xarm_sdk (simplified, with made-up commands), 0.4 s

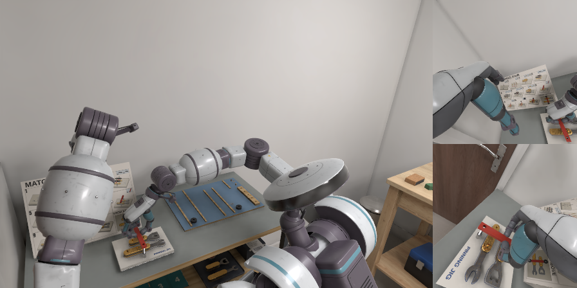R 693 252 74, 1 4 -100, 25 97 4, 3, tips 26 41 133, 28 73 135, 9 55 79. L 660 397 449, 24 -8 -97, -97 -4 -24, 119, tips 22 14 152, 30 -130 154, 6 -130 154. Base. Camera -164 690 884, 64 -65 -40, -70 -71 3
right.set_servo_cartesian([693.5, 251.5, 74.0, 177.6, -0.1, 165.5])
right.set_gripper_position(24)
right.move_thumb(25.6, 40.6, 133.3)
right.move_index(27.7, 73.3, 135.4)
right.move_middle(8.9, 55.4, 78.7)
left.set_servo_cartesian([660.0, 397.1, 448.7, -166.1, -5.0, -89.1])
left.set_gripper_position(850)
left.move_thumb(21.5, 13.7, 151.9)
left.move_index(29.9, -129.6, 153.6)
left.move_middle(5.8, -130.1, 154.5)
base.move(0.0, 0.0, 0.0)

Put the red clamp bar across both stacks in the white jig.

right.set_servo_cartesian([692.4, 250.4, 74.2, 178.1, 0.1, 165.1])
right.set_gripper_position(0)
right.move_thumb(27.8, 53.2, 127.9)
right.move_index(29.7, 60.9, 129.1)
right.move_middle(8.9, 55.5, 79.4)
left.set_servo_cartesian([659.2, 397.0, 449.2, -166.1, -5.0, -89.1])
base.move(-0.1, -0.1, 0.0)
